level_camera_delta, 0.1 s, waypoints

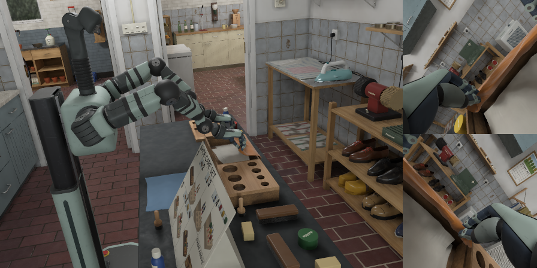R 125 626 1309, 37 93 6, 92 -37 14, 0, tips 13 32 106, 19 43 106, 5 43 106, -11 38 102. L 98 624 1483, 37 93 6, -92 37 -14, 0, tips 13 -33 106, 19 -44 106, 5 -43 106, -11 -39 103. Base. Camera 728, -3 39 92, 100 8 0

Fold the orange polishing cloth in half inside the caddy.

R498502499500500501501t504537480i496478489m500489493r500500500 L498502500500500499500t504463479i496522489m500511493r500500500 B500500500
